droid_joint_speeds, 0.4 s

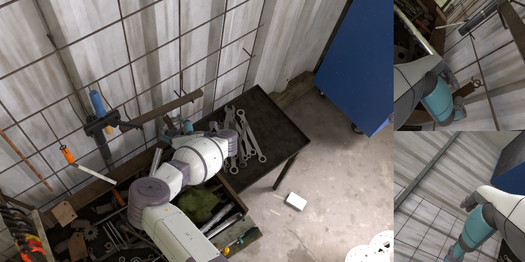R joints 86 38 -25 138 -140 67 -53, 645 -29 713, 32 95 -1, 95 -32 -3, 119, tips 21 -14 152, 30 130 154, 6 130 155. L joints 93 49 -93 81 12 -104 -139, 788 585 138, 71 68 -18, 70 -67 25, 9, tips 23 -37 134, 26 -76 135, 9 -56 79. Torso joints 356. Camera 60 396 1495, 46 5 -89, 16 -99 3

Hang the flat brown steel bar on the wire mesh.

[0.00, 0.00, 0.00, 0.00, 0.00, 0.00, 0.00, 0.00, 0.000, 0.000, 0.000, 0.000, 0.000, 0.000, 0.000, 0.000, 0.000, 0.00, -0.01, 0.00, -0.02, -0.01, 0.01, 0.01, 1.00, 0.000, 0.000, 0.000, 0.000, 0.000, 0.000, 0.000, 0.000, 0.000, 0.000]
